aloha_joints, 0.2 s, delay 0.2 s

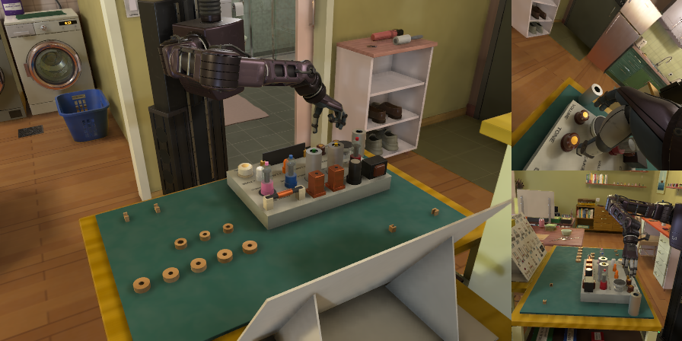R joints 99 27 -106 115 71 -43 36, 435 65 133, 0 0 -100, 47 88 0, 66, tips 13 0 105, 20 78 105, 5 79 105, -8 34 55, -18 33 50. Torso joints 629. Base. Camera 1036 -938 640, -58 65 -49, 76 65 -4
[1.729, 0.464, -1.858, 2.000, 1.240, -0.756, 0.627, 0.82, 0.013, 0.000, 0.105, 0.020, 0.078, 0.105, 0.005, 0.079, 0.105, -0.008, 0.034, 0.055, -0.018, 0.033, 0.050, 0.629, 0.000, 0.000, 0.000]

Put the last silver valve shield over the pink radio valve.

[1.669, 0.160, -1.803, 1.625, 1.337, -0.762, 0.529, 0.82, 0.013, -0.001, 0.104, 0.019, 0.079, 0.105, 0.005, 0.080, 0.105, -0.009, 0.034, 0.056, -0.018, 0.033, 0.050, 0.629, 0.000, 0.000, 0.000]
